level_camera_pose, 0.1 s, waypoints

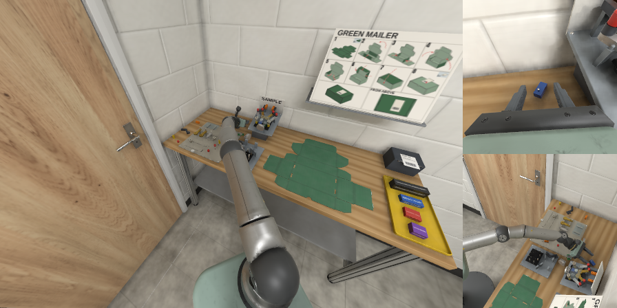R 89 593 962, 48 41 78, 85 0 -52, 56. Base. Head -21 44. Camera 627, 0 69 72, 100 0 0
R522648490548541578585500448056 B500500500 E500500

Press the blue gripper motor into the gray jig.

R525651494546541578586500449056 E501500
